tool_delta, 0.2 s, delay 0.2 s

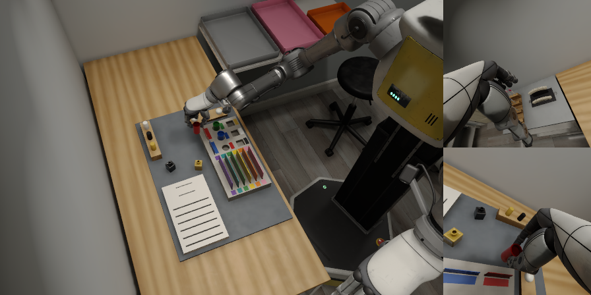R -93 1038 820, -4 100 -1, -100 -4 -6, 12, tips 15 29 134, 16 67 136, 7 48 70, -11 45 62. L 234 599 140, 0 100 0, 81 0 59, 104, tips 9 10 133, 25 -112 135, 7 -113 135, -11 -113 131. Base. Camera 1156, 0 82 57, 100 0 0

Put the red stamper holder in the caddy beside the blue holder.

R548410497501498524488t501516496i502486495m500501497r500502499 L499500500500500500500 B500500500
